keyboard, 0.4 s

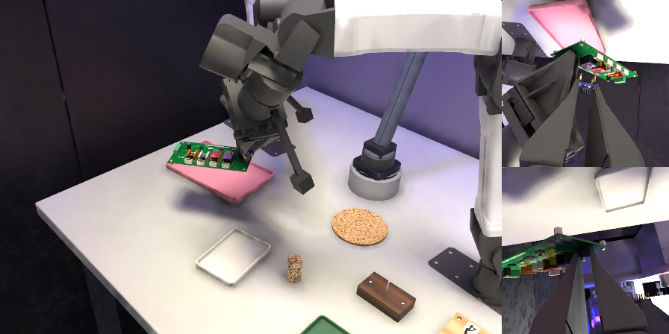R -4 472 739, -46 74 -49, 73 0 -68, 11. L 1 420 673, -27 73 63, -92 1 -40, 14. Camera 1466, 1 56 83, 100 -1 0

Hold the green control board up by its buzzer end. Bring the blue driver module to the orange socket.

R> d36 f1 s4 q15 x10 L> a33 f9 w18 i1 e15 x10
